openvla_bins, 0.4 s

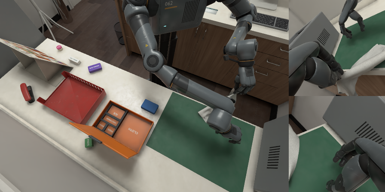R 405 190 696, 6 45 89, 96 21 -17, 44, tips 16 16 124, 26 77 125, 6 77 125, -15 77 121. L 494 -28 739, 7 61 79, -11 -79 61, 0, tips 16 -47 121, 24 -52 125, 6 -51 123, -13 -47 121. Base. Camera 800, -5 -45 -89

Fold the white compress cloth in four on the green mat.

116 119 129 130 144 160 123 128 127 128 128 129 128 128 130 128 128 129 128 129 132 114 128 130 131 1 128 128 128 128 128 128 128 128 128 128 128 128 128 128 128
